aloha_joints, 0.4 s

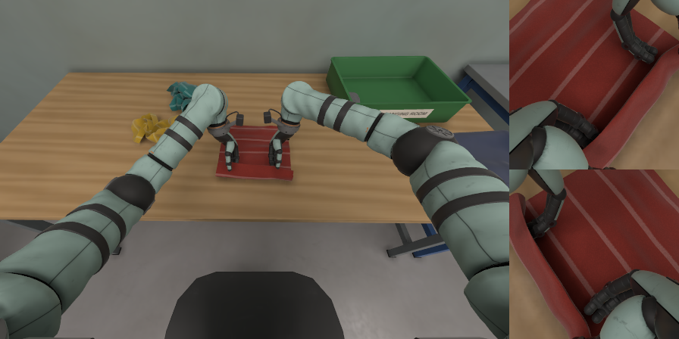R joints 77 32 -68 66 126 -103 71, 490 -66 40, -79 5 -62, 61 23 -76, 26, tips 13 20 105, 18 58 105, 4 59 105. L joints 58 16 -26 69 111 -144 90, 483 70 39, -79 -4 -62, -61 22 76, 26, tips 13 -20 104, 18 -58 105, 4 -59 105. Torso joints 224. Base. Head 0 48. Camera 149 0 534, 55 0 -84, 0 -100 0
[1.014, 0.279, -0.455, 1.200, 1.941, -2.518, 1.574, 0.32, 0.013, -0.020, 0.104, 0.018, -0.058, 0.105, 0.004, -0.059, 0.105, 1.336, 0.558, -1.183, 1.159, 2.194, -1.802, 1.247, 0.32, 0.013, 0.020, 0.105, 0.018, 0.058, 0.105, 0.004, 0.059, 0.105, 0.224, 0.000, 0.000, 0.000, -0.001, 0.839]

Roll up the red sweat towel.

[1.031, 0.263, -0.439, 1.153, 1.910, -2.506, 1.536, 0.37, 0.013, -0.017, 0.104, 0.018, -0.062, 0.105, 0.004, -0.062, 0.105, 1.342, 0.538, -1.179, 1.112, 2.197, -1.810, 1.224, 0.38, 0.013, 0.016, 0.105, 0.018, 0.062, 0.106, 0.004, 0.062, 0.105, 0.224, 0.000, 0.000, 0.000, -0.002, 0.839]
